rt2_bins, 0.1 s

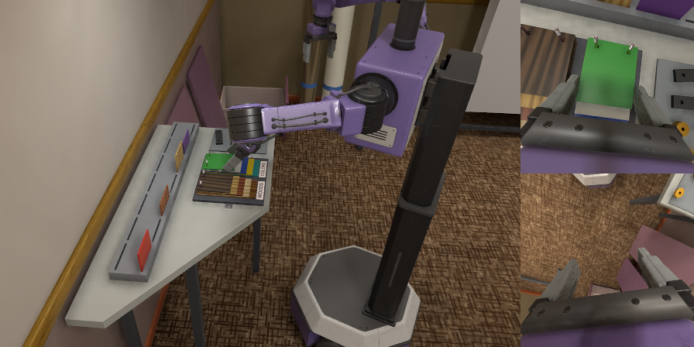R 383 -291 257, 0 0 -100, 62 79 0, 94. L 497 182 46, 55 23 -80, 38 -92 -1, 88. Base. Camera -114 1199 935, 34 -70 -63, -89 -45 2

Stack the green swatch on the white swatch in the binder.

0 128 128 128 128 128 128 0 128 128 129 128 128 128 0 128 128 128
